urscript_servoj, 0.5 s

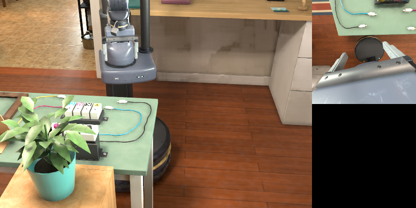R joints 4 18 83 0 80 -4, 466 -29 189, 0 0 -100, 0 -100 0, 110. Torso joints 391. Base. Camera 1804 -137 802, -83 16 -53, 18 98 0
servoj([0.0725, 0.3069, 1.4421, -0.0005, 1.3937, -0.0725])
rq_move(0)
set_torso([0.391])
set_base([0.000, 0.000, 0.0000])

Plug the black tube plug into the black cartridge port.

servoj([0.0724, 0.3025, 1.4296, -0.0005, 1.4098, -0.0724])
set_torso([0.339])
